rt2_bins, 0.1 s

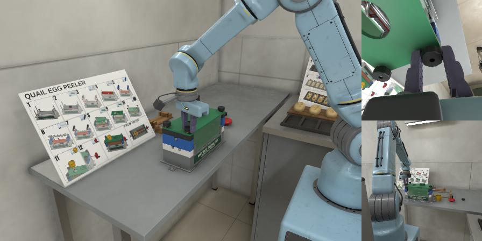R 513 129 151, 0 -1 -100, -97 26 0, 25. Base. Camera 109 755 474, 52 -77 -38, -83 -56 0

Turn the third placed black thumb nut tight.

0 127 127 128 129 128 83 255 128 128 128
